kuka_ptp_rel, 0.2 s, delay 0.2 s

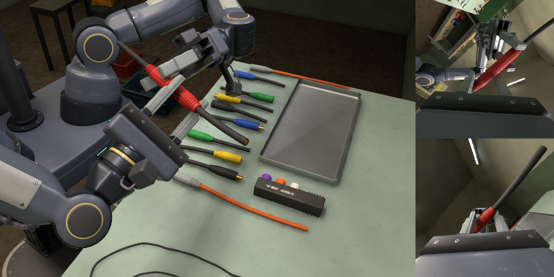R joints 8 38 15 98 88 78 -91, 500 10 330, 7 94 33, 71 19 -68, 40. L joints 53 60 87 104 15 46 50, 428 25 328, -7 -100 5, 72 -1 69, 46. Torso joints 477. Camera 776 -342 640, -42 62 -66, 82 57 1

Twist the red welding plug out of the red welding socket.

R: PTP_REL {A1 0.05, A2 -0.54, A3 0.04, A4 -0.14, A5 -0.03, A6 0.04, A7 0.68}
R: GRIP(37.1)
L: GRIP(41.3)
